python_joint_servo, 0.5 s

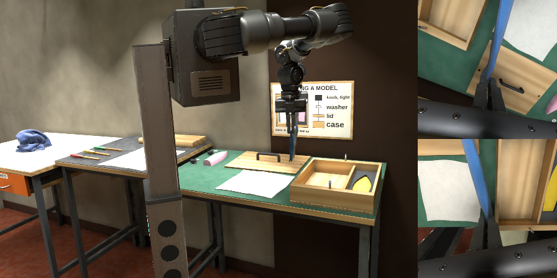R joints 95 -10 -109 100 -70 2 139, 400 50 237, 0 0 -100, 86 -50 0, 4. L joints 98 30 -117 104 -66 1 42, 508 233 237, 0 0 -100, -86 50 0, 4. Torso joints 895. Base. Camera -178 -1146 535, 20 95 -23, 97 -22 -7
right.servo_j([1.658, -0.168, -1.899, 1.745, -1.222, 0.028, 2.432])
right.gripper.move(0.004)
left.servo_j([1.714, 0.525, -2.035, 1.817, -1.157, 0.025, 0.740])
left.gripper.move(0.004)
torso.move(0.895)
base.move(0.000, 0.000, 0.000)

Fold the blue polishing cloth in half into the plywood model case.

right.servo_j([1.656, -0.167, -1.898, 1.745, -1.221, 0.022, 2.441])
right.gripper.move(0.000)
left.servo_j([1.711, 0.524, -2.037, 1.809, -1.156, 0.027, 0.731])
left.gripper.move(0.001)
base.move(0.000, 0.000, -0.199)
